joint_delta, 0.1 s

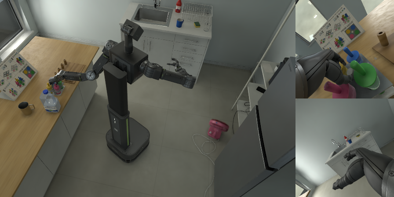R joints 70 61 -106 102 47 23 106, 502 -116 284, -8 98 -18, 100 8 0, 76, tips 12 -5 104, 20 83 105, 5 83 105, -8 34 55, -18 33 50. L joints -41 7 112 61 34 -37 5, -348 630 96, -7 18 -98, 55 -82 -19, 21, tips 13 -16 104, 13 -63 105, 5 -36 63, -8 -34 56, -18 -33 50. Torso joints 924. Base. Camera -883 -912 1611, 51 38 -77, 64 -76 5

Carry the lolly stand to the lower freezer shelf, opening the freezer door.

R500500500500500500500501t500501500i500500500r500500500l500500500 L504510493463508530485499t500499500i500501500m501500500r500500499l500500500
